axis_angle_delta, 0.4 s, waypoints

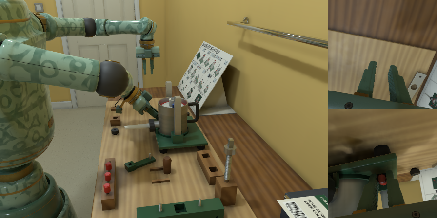R 530 79 62, 71 0 -70, -1 100 0, 15. L 524 399 159, 1 0 -100, 100 -3 1, 22. Base. Camera 412 -822 485, 14 91 -39, 99 -15 -1

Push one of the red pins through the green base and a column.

right position: 0.4 0.0 0.0; rotation: 0.48 -0.86 0.18 0.3; gripper: 0.9
left position: 0.0 0.0 0.0
base: 0.0 0.0 0.0
